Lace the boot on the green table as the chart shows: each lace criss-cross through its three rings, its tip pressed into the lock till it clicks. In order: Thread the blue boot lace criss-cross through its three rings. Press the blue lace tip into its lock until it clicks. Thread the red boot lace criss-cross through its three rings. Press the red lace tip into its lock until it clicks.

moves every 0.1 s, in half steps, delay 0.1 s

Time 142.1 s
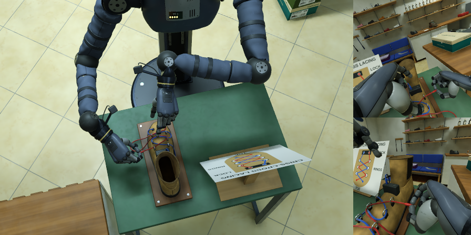C566 R473879376569572500530471409000t517537606i519553608m507544565r490542558l478541552e416875472 L488849393471589464474529592047t515496623i515410626m506456575r490460566l479461559e575828435

R463468491490504531500 L481494486503502505500i500511483
R463462491490506531500 L479492487503502505500t501489490i501510484
R466456492490506531500 L481494486503502505500t500489497i501509491
R468452495490504531500 L481494486503502505500t501488499i501510497
R471448496489504530500e479472480 L479494487503502505500t501490499i501510499e487486495
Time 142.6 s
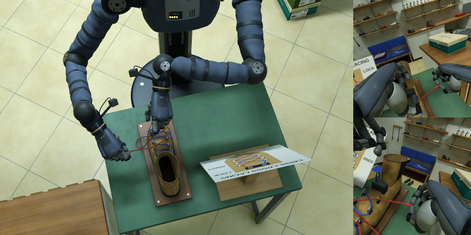C566 R461868373543590488534472410000t517537606i519553608m507544565r490542558l478541552e405866468 L481847389466588468475524594019t517476607i516427608m506456575r490460566l479461559e571828434

R473448496489504527500 L479494487503502505500i502512500e488478493
R474446498491504523500 L481494486502500506500i501505500e488478493
R472448498494502519500 L481494486502500506500t500497500i500505500e489480495
R464454493496502512500 L479494487503502505500t499505500i500502499m500500499e489480495
R457458490499500506500 L480494485503502505500t500505500i500501500m500500499e489478495
